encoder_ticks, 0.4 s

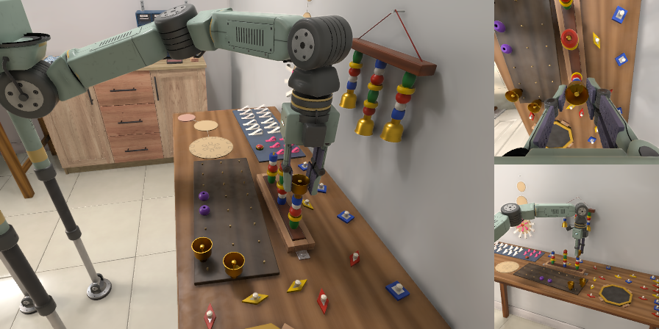R joints -3 109 95 68 71 93 -147, 757 -321 142, 0 0 -100, 99 -12 0, 33. Torso joints 527. Base. Camera 564 -737 468, 18 82 -54, 98 -21 1
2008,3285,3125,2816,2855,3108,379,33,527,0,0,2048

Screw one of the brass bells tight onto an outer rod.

2004,3258,3081,2823,2897,3133,1001,23,527,0,0,2048
